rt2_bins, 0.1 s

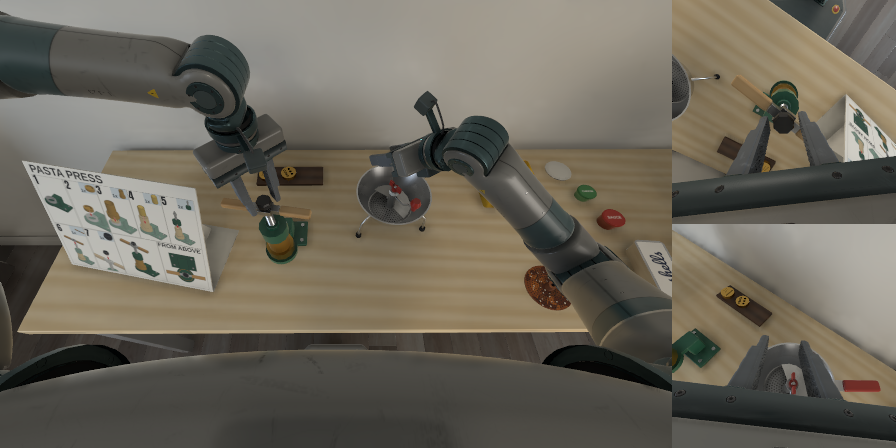R 586 -113 260, 61 35 -71, 50 -87 0, 46. L 440 145 284, 0 0 -100, -64 77 0, 44. Base. Head 0 60. Camera 122 0 748, 50 0 -87, 0 -100 0

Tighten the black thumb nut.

0 128 128 128 128 128 128 163 128 128 128 128 128 171 168 128 128 128 128 128
